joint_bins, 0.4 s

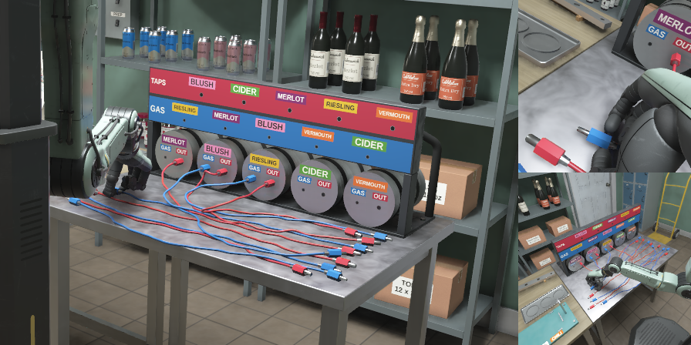R joints -28 -5 105 2 -60 24, 492 264 0, -5 29 -96, 99 16 0, 13, tips 22 34 128, 24 79 131, 8 52 89, -13 48 80. Torso joints 705. Base. Camera -859 -987 558, 82 51 -25, 54 -84 7

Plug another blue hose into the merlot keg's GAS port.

128 128 128 128 128 128 9 128 132 128 129 122 128 128 128 128 128 128 128 128 128 128 128
